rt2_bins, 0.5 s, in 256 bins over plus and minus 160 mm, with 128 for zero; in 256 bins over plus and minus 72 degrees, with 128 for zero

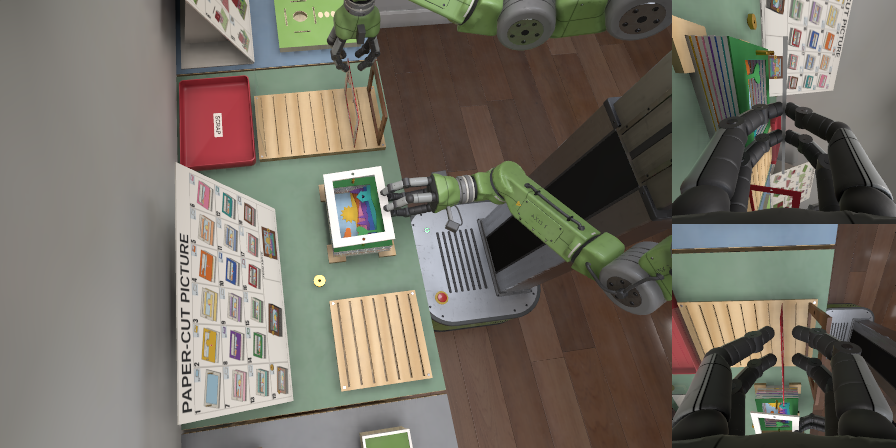R 458 -325 163, 0 0 -100, -100 -1 0, 19, tips 19 -18 146, 18 17 147, -18 17 146, -18 -17 147. L 421 1 97, 99 0 -12, 12 0 99, 0, tips 18 6 146, 18 -7 146, -18 -6 146, -18 7 146. Base. Camera 621 342 941, -9 -34 -94, -99 13 5

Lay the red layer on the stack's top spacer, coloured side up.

0 129 129 124 128 128 128 216 128 128 128 128 128 128 128 128 128 128 128 128 125 127 124 127 127 128 255 128 128 128 128 128 128 128 128 128 128 128 128 128 128 128
